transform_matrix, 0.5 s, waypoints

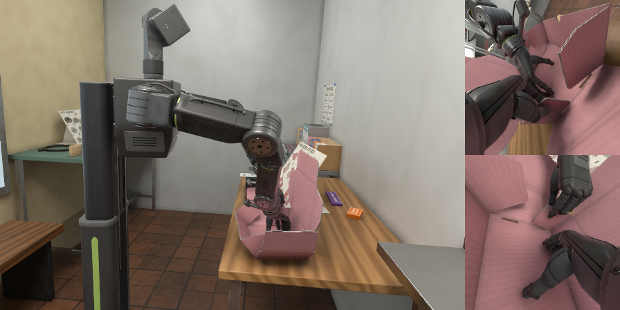R 482 8 13, 2 2 -100, 64 77 3, 81, tips 13 -9 103, 18 89 104, 3 90 105, -11 90 102, -24 88 86. L 507 103 57, 34 -7 -94, 4 100 -6, 0, tips 12 -33 103, 14 -42 105, 5 -38 53, -9 -36 47, -18 -35 43. Base. Camera 234 -1055 503, 8 98 -19, 100 -7 4
right matrix: -0.770 0.637 0.020 0.482 0.638 0.770 0.019 0.008 -0.004 0.028 -1.000 0.013; gripper: 0.081; thumb: 0.013 -0.009 0.103; index: 0.018 0.089 0.104; middle: 0.003 0.090 0.105; ring: -0.011 0.090 0.102; little: -0.024 0.088 0.086
left matrix: -0.939 0.037 0.343 0.507 0.012 0.997 -0.073 0.103 -0.345 -0.064 -0.936 0.057; gripper: 0.000; thumb: 0.012 -0.033 0.103; index: 0.014 -0.042 0.105; middle: 0.005 -0.038 0.053; ring: -0.009 -0.036 0.047; little: -0.018 -0.035 0.043
base: 0.000 0.000 0.000

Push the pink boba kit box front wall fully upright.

right matrix: -0.750 0.649 0.132 0.425 0.662 0.739 0.127 0.013 -0.015 0.183 -0.983 0.097; gripper: 0.059; thumb: 0.013 0.004 0.105; index: 0.018 0.074 0.105; middle: 0.003 0.074 0.105; ring: -0.011 0.075 0.102; little: -0.024 0.076 0.092
left matrix: -0.941 0.037 0.337 0.506 0.014 0.997 -0.073 0.102 -0.339 -0.064 -0.939 0.055; thumb: 0.019 -0.058 0.090; index: 0.020 -0.015 0.089; middle: 0.005 -0.037 0.053; ring: -0.009 -0.036 0.046; little: -0.018 -0.034 0.044
